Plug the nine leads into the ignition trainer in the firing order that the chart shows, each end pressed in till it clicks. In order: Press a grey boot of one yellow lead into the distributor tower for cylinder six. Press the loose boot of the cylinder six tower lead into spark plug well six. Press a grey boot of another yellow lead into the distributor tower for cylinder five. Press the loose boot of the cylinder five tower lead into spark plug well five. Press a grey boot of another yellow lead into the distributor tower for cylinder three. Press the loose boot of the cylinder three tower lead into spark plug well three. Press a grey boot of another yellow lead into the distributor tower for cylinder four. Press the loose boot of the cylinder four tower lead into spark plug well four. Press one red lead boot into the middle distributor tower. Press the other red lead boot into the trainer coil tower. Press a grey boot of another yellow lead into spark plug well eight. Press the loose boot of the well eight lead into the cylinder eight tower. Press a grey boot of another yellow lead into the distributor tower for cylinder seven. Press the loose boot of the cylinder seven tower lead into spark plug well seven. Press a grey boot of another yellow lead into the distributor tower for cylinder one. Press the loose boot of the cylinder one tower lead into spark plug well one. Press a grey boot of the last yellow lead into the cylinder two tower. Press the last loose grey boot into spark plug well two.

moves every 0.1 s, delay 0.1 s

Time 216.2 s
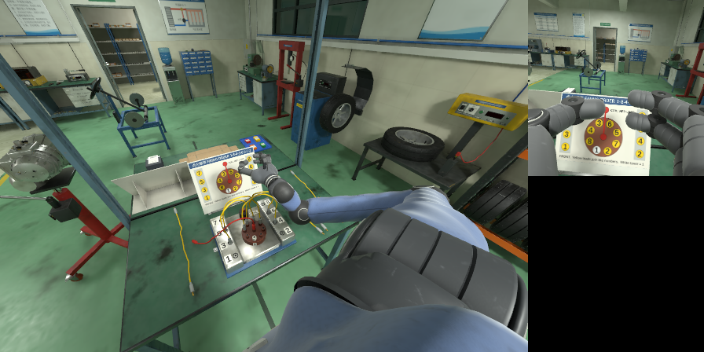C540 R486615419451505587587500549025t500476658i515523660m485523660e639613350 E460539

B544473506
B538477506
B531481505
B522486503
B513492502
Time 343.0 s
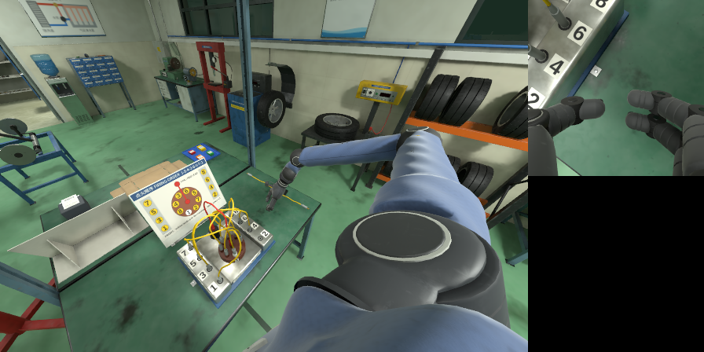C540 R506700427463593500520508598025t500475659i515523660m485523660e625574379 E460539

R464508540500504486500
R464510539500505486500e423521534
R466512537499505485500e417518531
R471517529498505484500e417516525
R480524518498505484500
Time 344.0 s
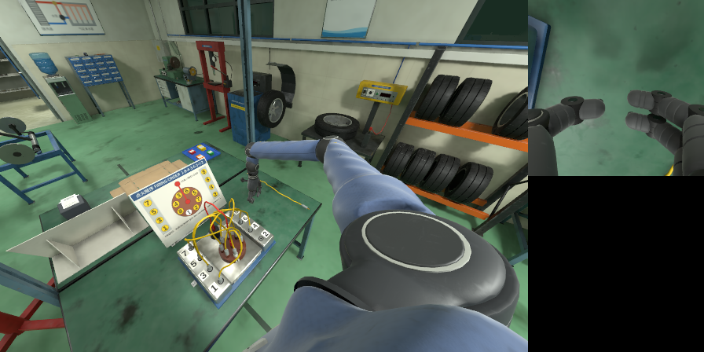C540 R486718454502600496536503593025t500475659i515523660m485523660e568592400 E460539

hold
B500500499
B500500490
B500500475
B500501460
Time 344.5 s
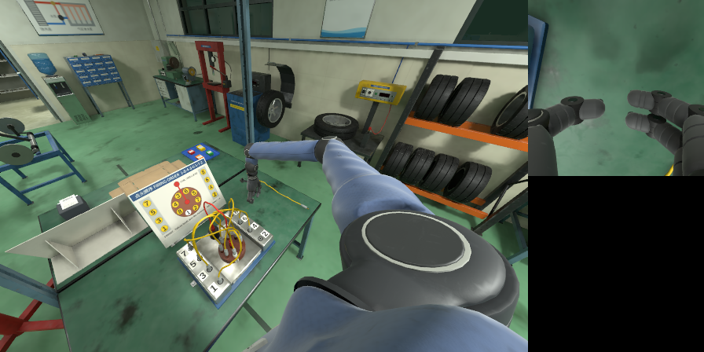C540 R486718454503600496536502593025t500475659i515523660m485523660e571592399 E460539

B500501447
B501501439
B501501434
B500502435
B500501443
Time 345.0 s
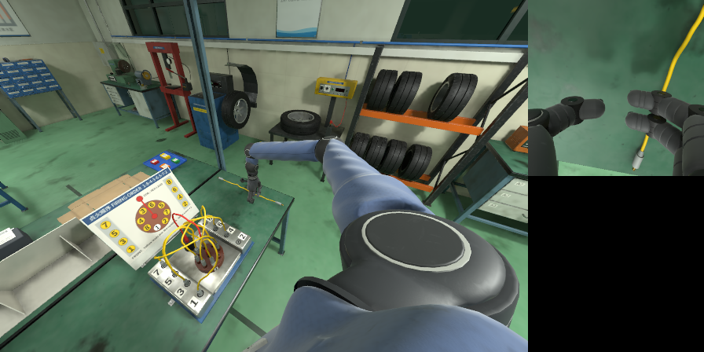C540 R486718454503600497536502593025t500475659i515523660m485523660e568592400 E460539

B500501453
B500501467
B500500484
hold
hold
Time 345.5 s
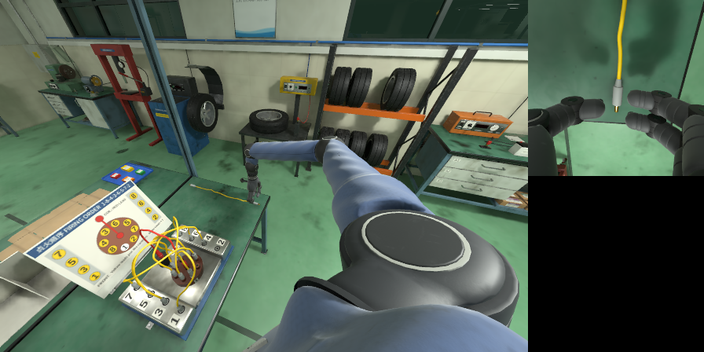C540 R485718454502600496536503593025t500475659i515523660m485523660e567592401 E460539

hold
hold
R499506499 B500500500
R497515500501501500500
R497522500
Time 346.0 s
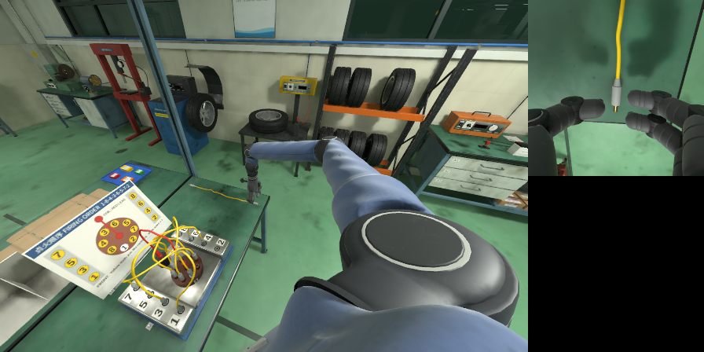C540 R485719454502600497536502593025t500475659i515523660m485523660e567593400 E460539

R499523500
R500518499
R501512497
R501505498
hold
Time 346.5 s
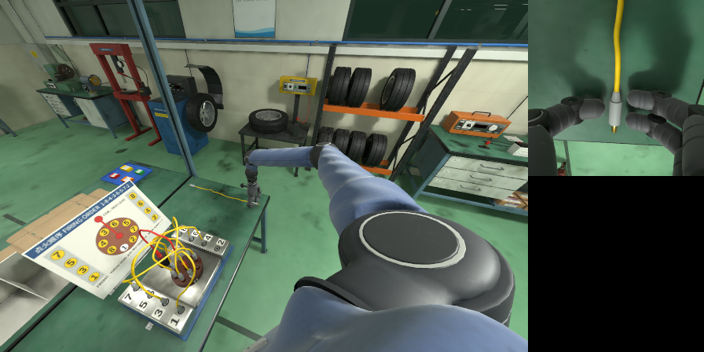C540 R485730454503600497536502593025t500475659i515523660m485523660e563599399 E460539

hold
hold
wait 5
Rt500505500i500495500m500495500
hold
Ri500495500m500495500
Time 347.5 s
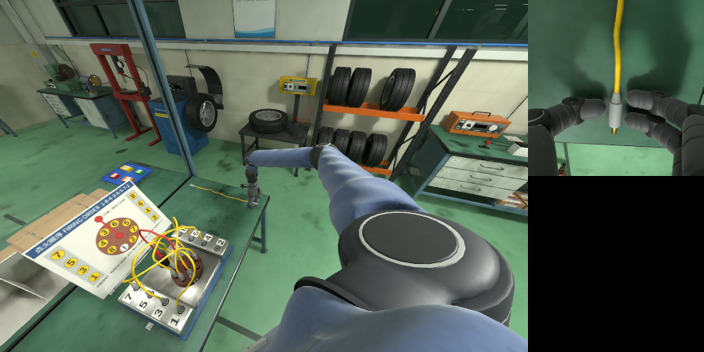C540 R485731455502600497536502593018t500479659i515519660m485520660e563599399 E460539

Rt500503500i500495500m500495500
Rt500503500i500495500m500495500
Rt500503500i500495500m500495500
Rt500498500i500495500m500501500
Ri500498500
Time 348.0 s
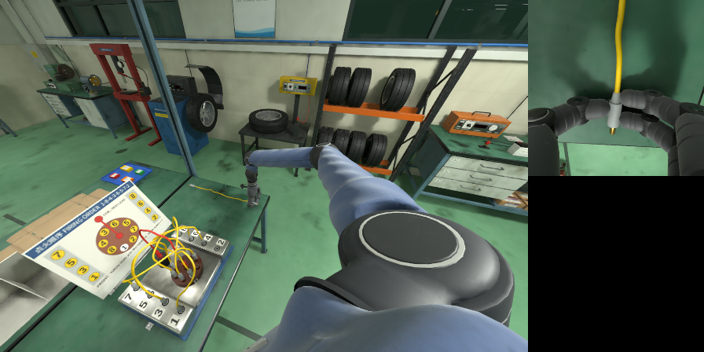C540 R485731455502600497536502593010t500481659i515513661m485515661e563599399 E460539

Rt500507496i500495497m500494497
Rt500516492i500491494m500488494
Rt500519489i500486491m500484492
Rt500518489m500484492
R500491499i500486492
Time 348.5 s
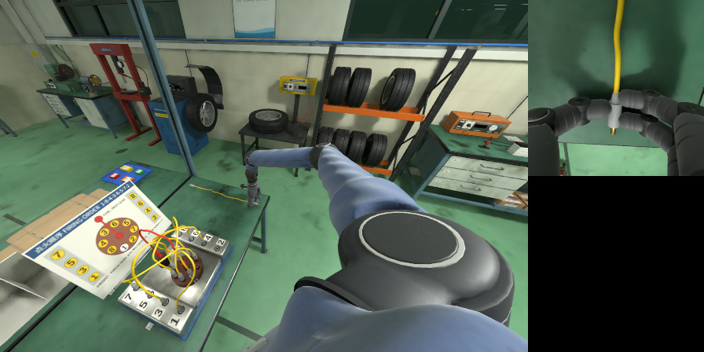C540 R485731455502600497536502593007t500483658i515511660m485514660e563599399 E460539

R500481499t500518489i500485492
R500469498500498502500e511486502
R500458495500495507500m500483491e527479501
R495456487501492512500
R485463473502490515500
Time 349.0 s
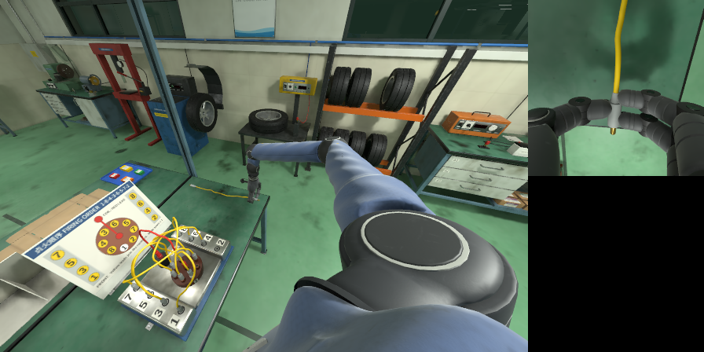C540 R484714453493600499530503595007t500483658i515511660m485514660e576590399 E460539

R478473462501490516500
R474481457501491516500
R473486455501492515500
R474487453501492516500e530500488
R477487452501492517500e531499487
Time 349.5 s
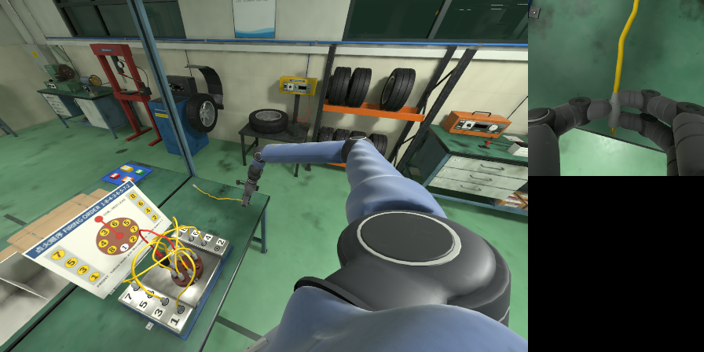C540 R470705433469595499514505599007t500483659i515511660m485514660e591589394 E460539

R481486450501492517500e533500485
R484486450502492517500e532502484
R485486449502493518500e533500483
R486487448501493519500e530501483
R487487449501494519500e527500484
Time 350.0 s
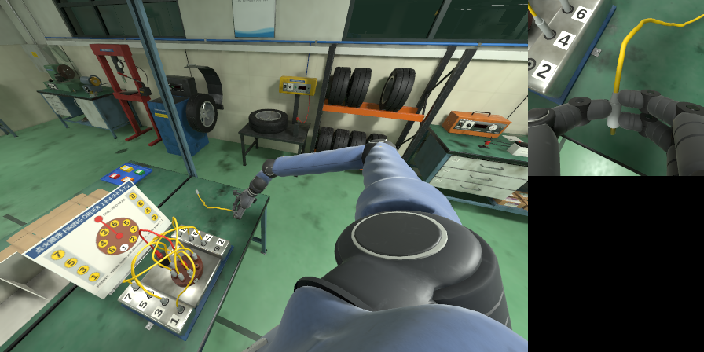C540 R459697405440580497497502600007t500483658i515511660m485514660e610589385 E460539

R487488449501495519500
R487488449500495519500
R487488449500496519500
R486488449500498518500
R486489447500499518500
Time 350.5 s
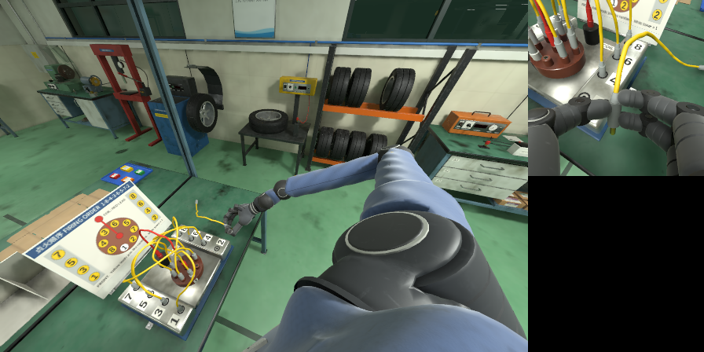C540 R452691381420560493490498599007t500483659i515511660m485514660e618590380 E460539

R485489448500500518500
R484490449499501517500e500523491
R483491449499501517500e496528491
R482492449499502518500e493536489
R478494450499502518500t500519488i500485491
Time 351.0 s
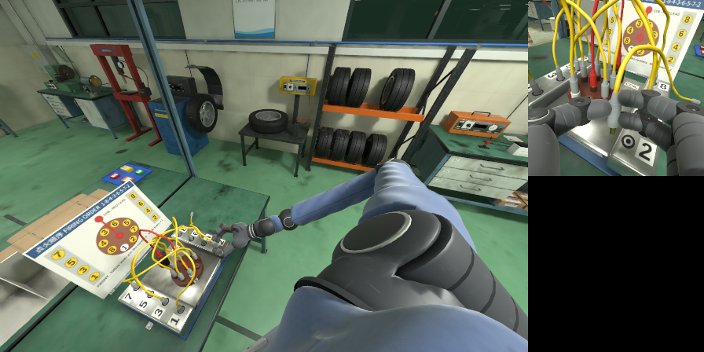C540 R443685354406534493491496600007t500483659i515511660m485513660e619602375 E460539

R473500460498502518500
R467509476498502518500
R468514489499502514500
R473514495499501507500
R483509498
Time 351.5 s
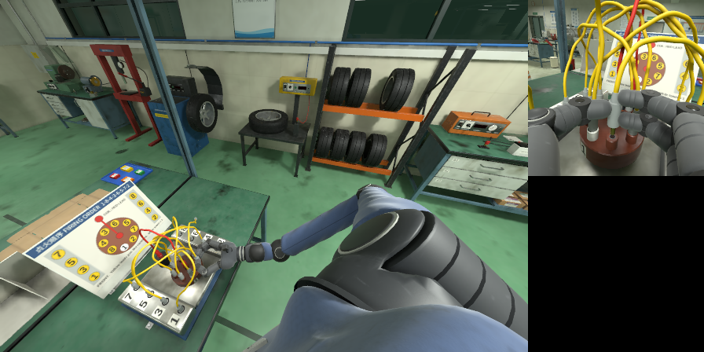C540 R426688340400506496495497600007t500483659i515511660m485513660e606630368 E460539

hold
hold
R500499498
hold
hold
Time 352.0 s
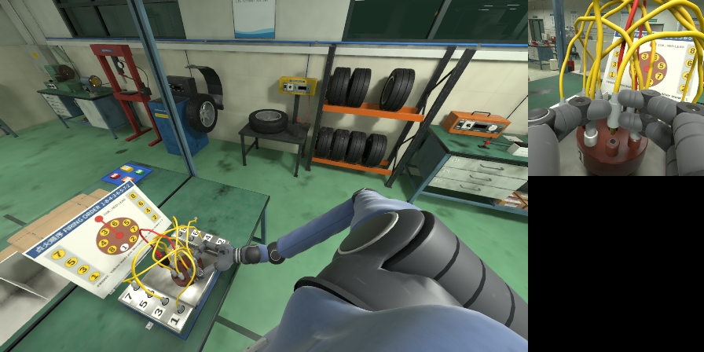C540 R424689340400506496496498600007t500483659i515511660m485513660e604632367 E460539

hold
R500500499
hold
hold
hold
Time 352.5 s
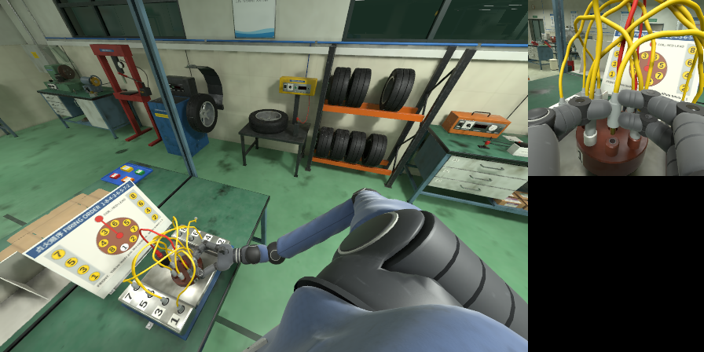C540 R424690340400506496496498600007t500483659i515511660m485514660e604632367 E460539

R499503499501500502500
R499507499501500503500
R499507499500500502500e496504499
R499506499
R500505499
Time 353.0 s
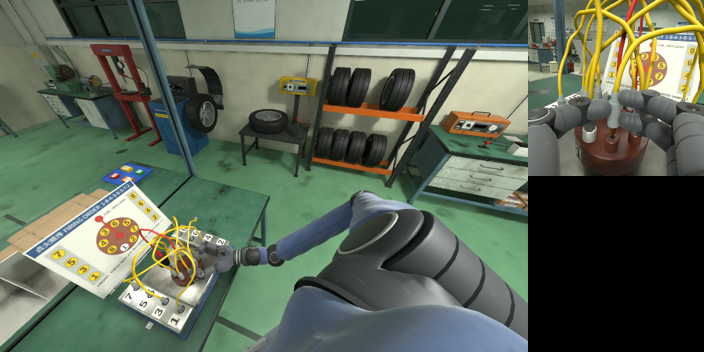C540 R424692340400503496496497600007t500483659i515511660m485514660e603634366 E460539

R500504499
R500502499
hold
hold
hold
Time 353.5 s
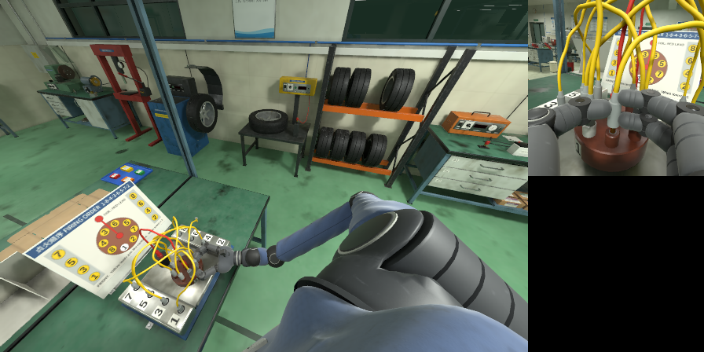C540 R424694340400503496496497600007t500483659i515511660m485513660e602635366 E460539

R499503499
R499507499
R500509499
R500509499
R500509499
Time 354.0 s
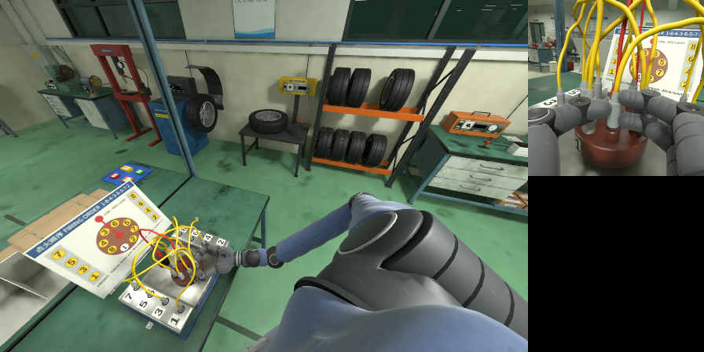C540 R424697341400503496496497600007t500483659i515511660m485513660e601637366 E460539

R499509498
hold
hold
R499502499
R499498499
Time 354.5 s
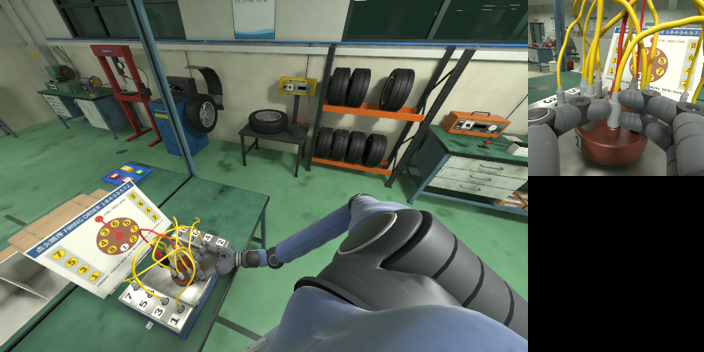C540 R423698341400503496496497600007t500483659i515511660m485513660e601637365 E460539

R499498498
R499498498
hold
hold
hold
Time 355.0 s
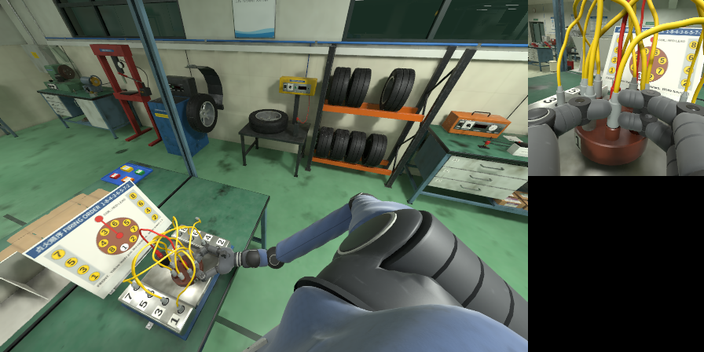C540 R424697340400504496496497600007t500483659i515511660m485513660e602637365 E460539

hold
hold
hold
hold
Rm500484491
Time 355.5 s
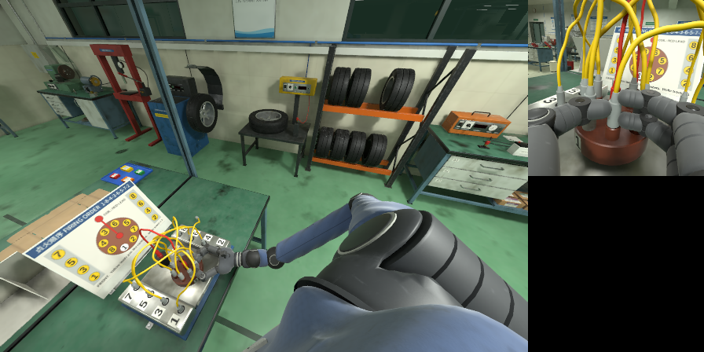C540 R424697340400504496496497600007t500483659i515511660m485513660e602637365 E460539

Rt500512492i500492494m500490494
Rt500500497i500504498m500502498
Rt500493500i500511500m500509500
Rt500492501i500512501m500510501
Rt500492502m500509501
Rt500497500i500504500m500503500
Ri500501500
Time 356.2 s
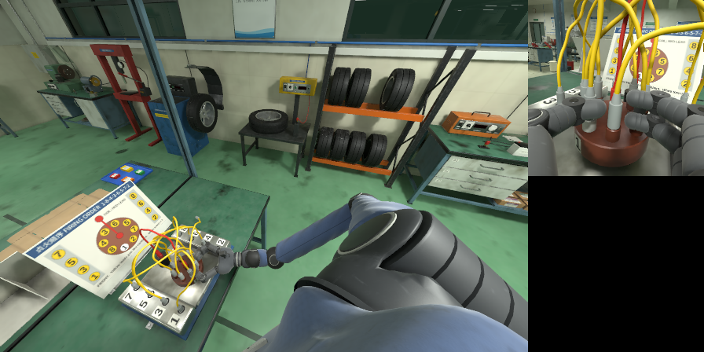C540 R424697340400503496496497600025t500476659i515523660m485523660e601637365 E460539

R503498499t500501500m500499500
R512497500
R524494501500498500500i500499500
R535490505501492501500e524466510
R538487512502486501500e524456516
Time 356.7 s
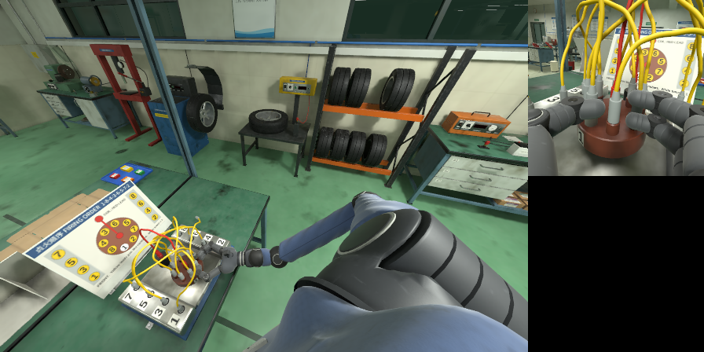C540 R429696341400504495495497600025t500475659i515523660m485523660e606633365 E460539

R529484526504480500500e517455520
R519484536505477499500e505459523
R511484541506479496500e496461525
R506486539508482494500e491466523
R505485538509484494500e488469522
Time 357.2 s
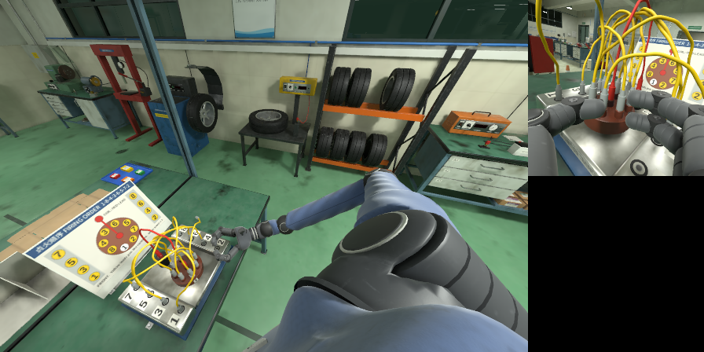C540 R444688357408508461460490591025t500476659i515523660m485523660e611608378 E460539

R504484535509485493500
R503483532510486493500
R502483530511486493500
R501482529511486492500
R500483525511486492500
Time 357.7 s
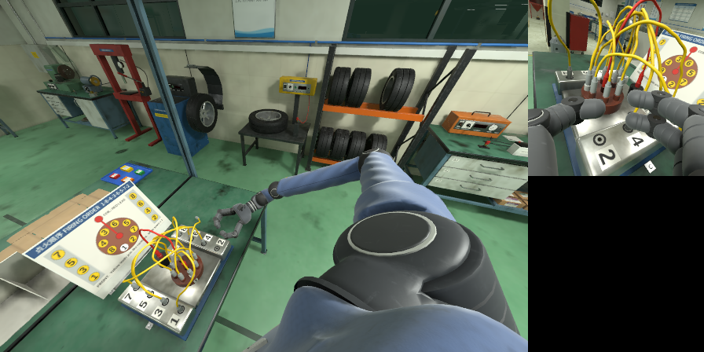C540 R446681375423527442437481575025t500476659i515523660m485523660e603593388 E460539

R499482524511487492500
R499482523511487492500
R501484523511485492500
R503486522510484492500e456470523
R504488522510485491500e455467522
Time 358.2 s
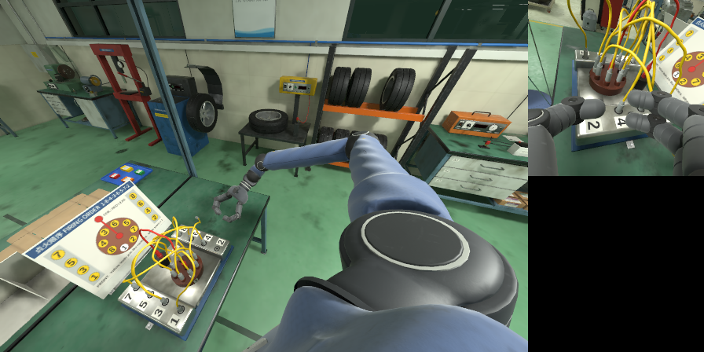C540 R448673388444548433418479553025t500476659i515523660m485523660e588580398 E460539

R505489523511484491500
R508491524512481491500
R509492525512480490500
R510494525513478490500
R512495526516474490500
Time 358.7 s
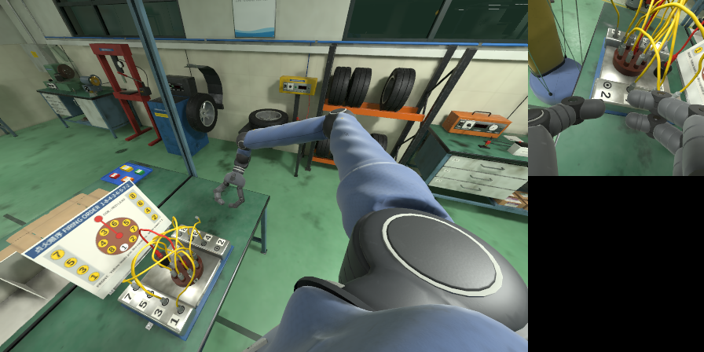C540 R453670399470566431405484526025t500476659i515523660m485523660e568565405 E460539

R511496522518472489500e426456507
R506497513518473490500e430449501
R503498505515479492500e442454497
R502498501509489495500
R501498500504496498500
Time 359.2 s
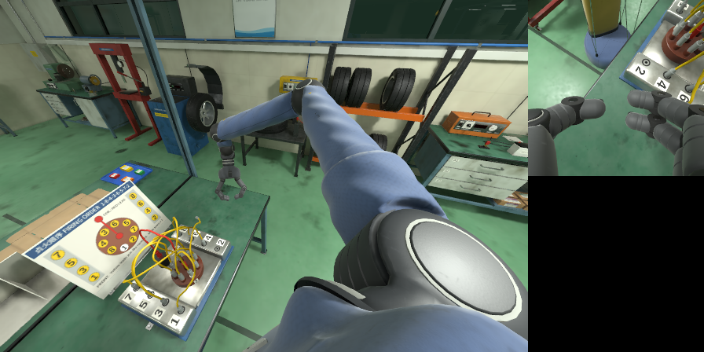C540 R460670409509585447402498480025t500476659i515523660m485523660e539542408 E460539

hold
hold
B500499502
B502494507
B504487514
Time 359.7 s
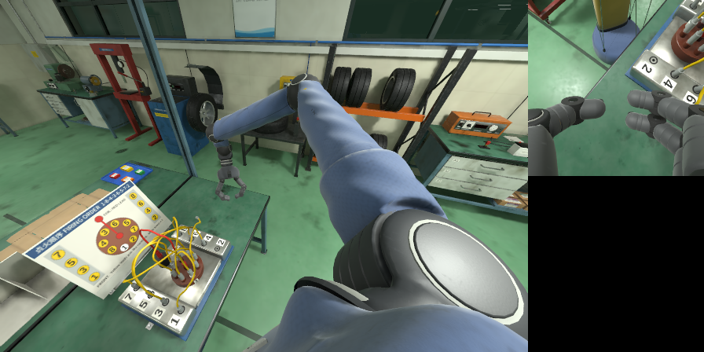C540 R460670410512586451403500476025t500476659i515523660m485523660e535540408 E460539

B507480523
B509474530
B511469536
B513463543
B514460547
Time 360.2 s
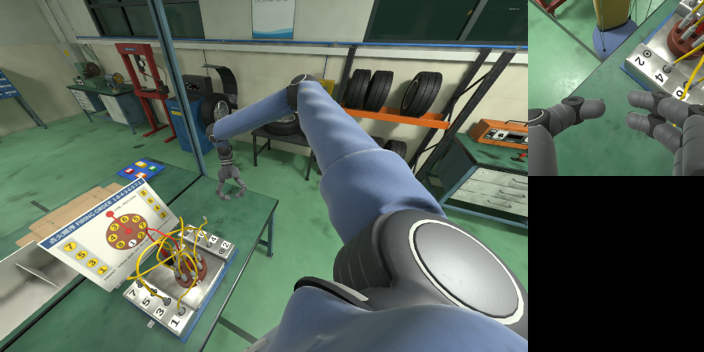C540 R460670411512586451403500476025t500476659i515523660m485523660e536540408 E460539

B515457551
B516455553
B516456553
B516456552
B515458549
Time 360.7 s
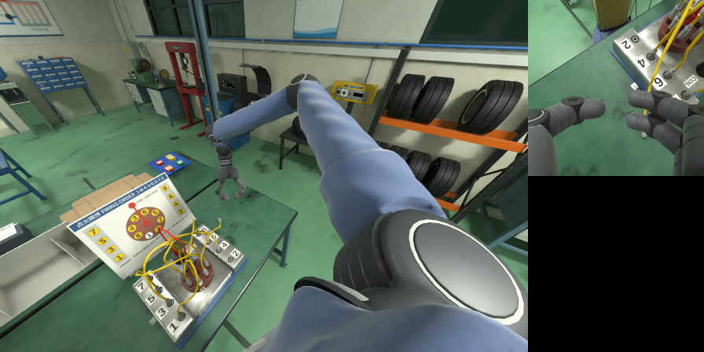C540 R459670410512586450403500476025t500476659i515523660m485523660e533540410 E460539

B514461546
B512466540
B510471534
B508476528
B506483520
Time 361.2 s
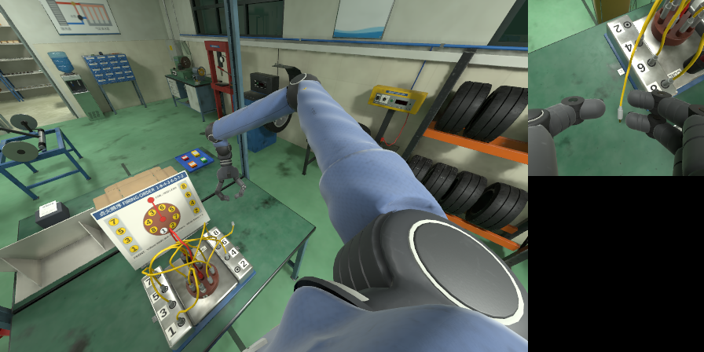C540 R459670409513586451403501476025t500476659i515523660m485523660e534540408 E460539

B504490512
hold
hold
hold
hold
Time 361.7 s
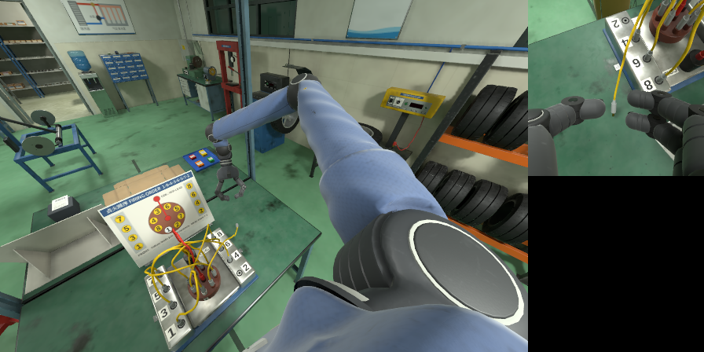C540 R459670409513586451403501476025t500476659i515523660m485523660e536540407 E460539

hold
hold
hold
hold
hold
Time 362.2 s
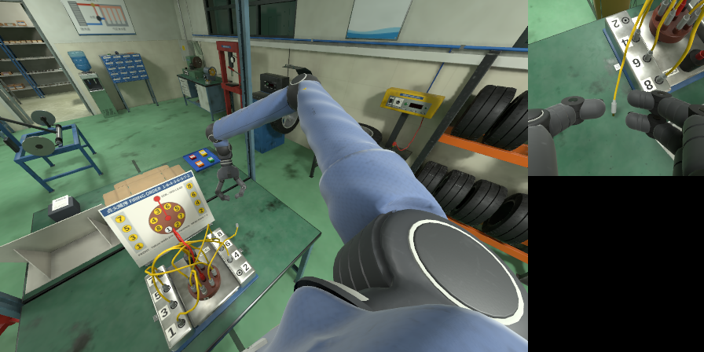C540 R460670410512586451403500476025t500476659i515523660m485523660e536540407 E460539

R500517498
R501537498
R501546498
R500544498e485527500
R501544497501500500500
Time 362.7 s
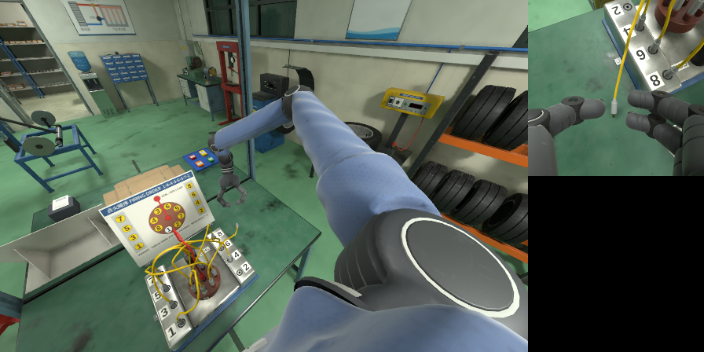C540 R460689410513586450403501476025t500476659i515523660m485523660e530551408 E460539

R501542497
R501542497
R501543497
R500543498
R500540498e489539495
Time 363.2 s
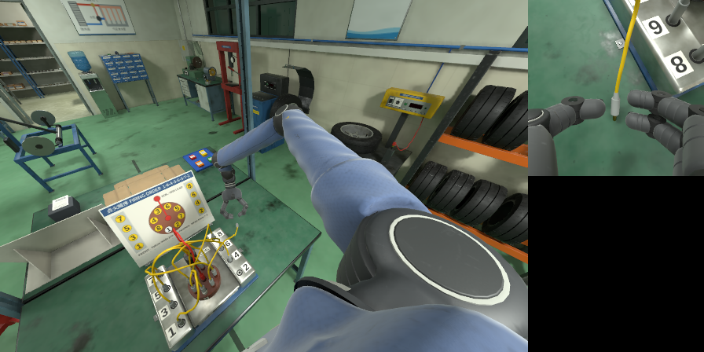C540 R460711409513586450403501476025t500476659i515523660m485523660e525564407 E460539

R500524498
R501508498
hold
hold
hold
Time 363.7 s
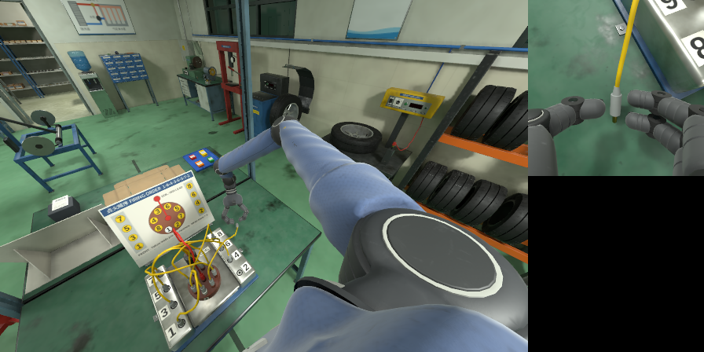C540 R460720409513586451403501476025t500476659i515523660m485523660e523574406 E460539

R500498499
hold
R501497499
hold
hold
hold
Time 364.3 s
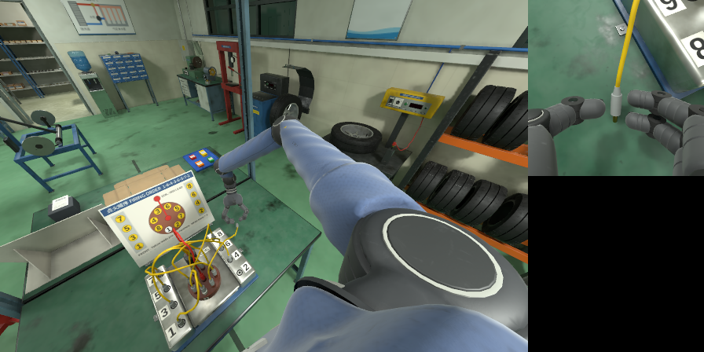C540 R460719409513586451403501476025t500476659i515523660m485523660e524573406 E460539

R500503497501500499500
R500509494502501499500
R501512492
R502512492501500500500
R501509493
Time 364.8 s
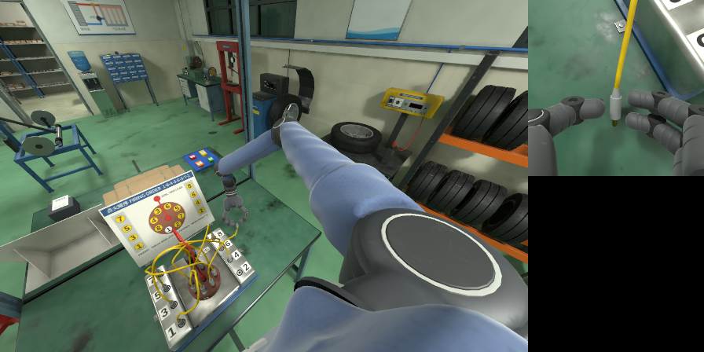C540 R461724407513587452403502477025t500476659i515523660m485523660e524577405 E460539

R501506494
R501503496
hold
hold
Rt500504500i500496500m500496500
Rt500505500i500495500m500495500
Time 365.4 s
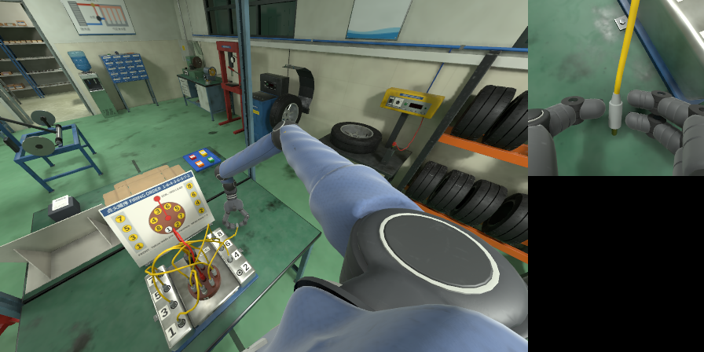C540 R461727406513587453403502477025t500476659i515523660m485523660e524578405 E460539

Ri500495500m500495500
Rt500503500i500495500m500495500
Rt500503500i500495500m500495500
Rt500503500i500495500m500495500
Rt500498500i500495500m500500499
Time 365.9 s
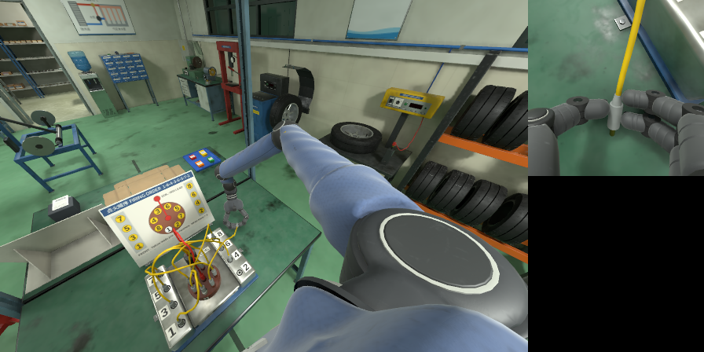C540 R461727406513587453403502477013t500481659i515516660m485517660e524578405 E460539

Rt500503497i500497498m500497498
Rt500511493i500493495m500492495
Rt500518489i500487492m500486493
R500496499t500518489i500486492m500485492
R500487499m500485492
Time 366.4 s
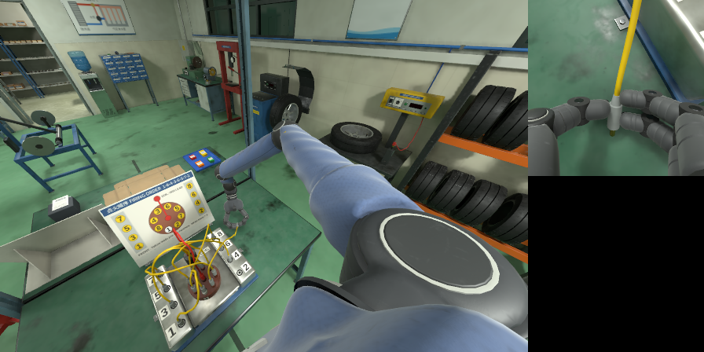C540 R461727406513587453403502477009t500483657i515513659m485515659e524578405 E460539

R500475498500501501500t500517490
R501463497500507502500
R503455494498514504500e546482506
R508462483493519505500e557492503
R510472470489521506500
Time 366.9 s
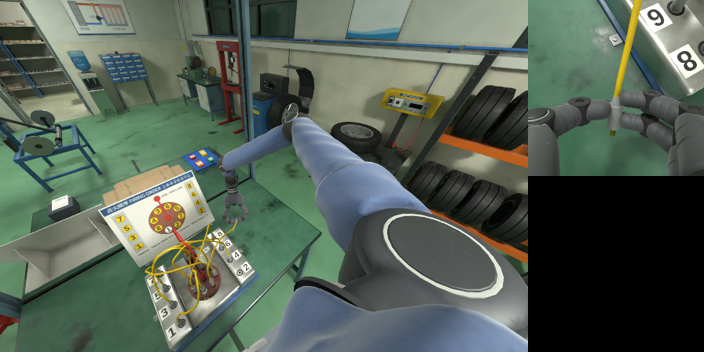C540 R462713405505587451401499487008t500483657i515513659m485515659e538570407 E460539

R513484460487520507500
R516489455485520507500
R521492452483519508500
R524491452482518509500e570519479
R525490451480516509500
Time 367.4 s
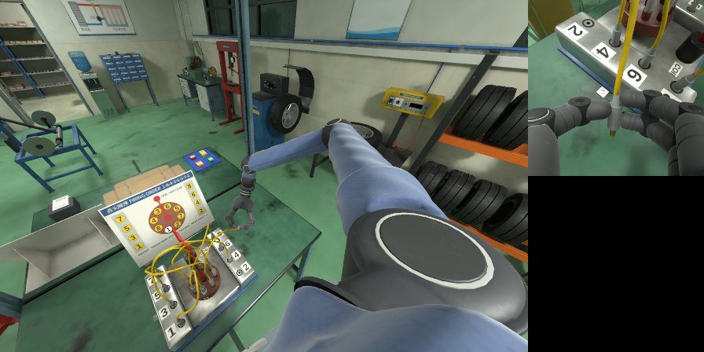C540 R469703381472570435405489529008t500484657i515513659m485515659e584578400 E460539

R524489451479514510500
R521489450479512510500
R518488450478511509500
R511489451478510509500e530514481
R505492453479509509500e519517485
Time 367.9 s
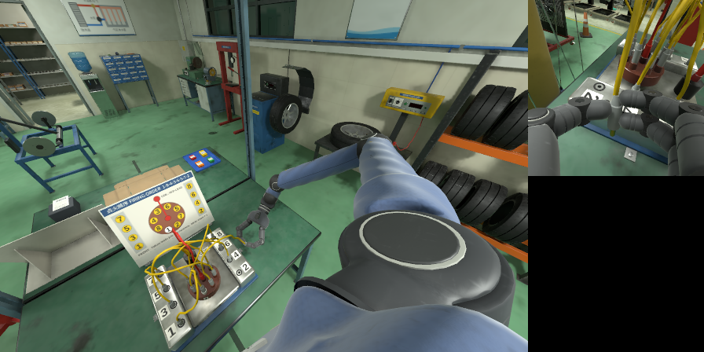C540 R478697358449541425415490552008t500484657i515513659m485515659e605585389 E460539

R495500458480508509500
R486509464483507509500
R483514471488505507500
R484514477
R490509486
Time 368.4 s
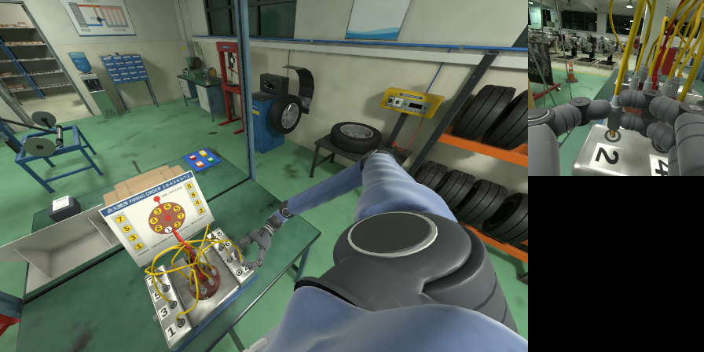C540 R474697338436509424424496564008t500484657i515513659m485515659e608599383 E460539

R496503493
hold
hold
hold
hold
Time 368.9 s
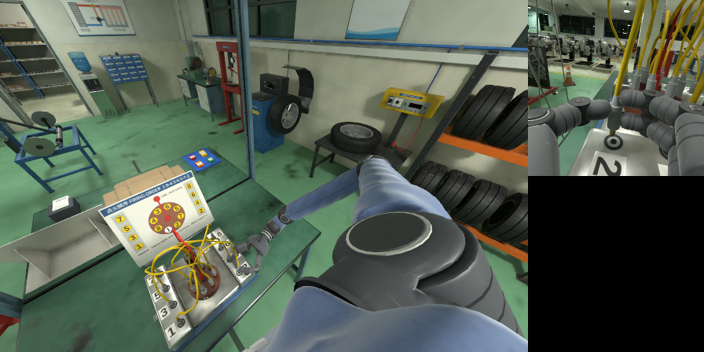C540 R471700335435507425424496565008t500484657i515513659m485515659e606603383 E460539

R499499498
hold
R499499498
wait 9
R499502499502500499500
R499504499503500499500
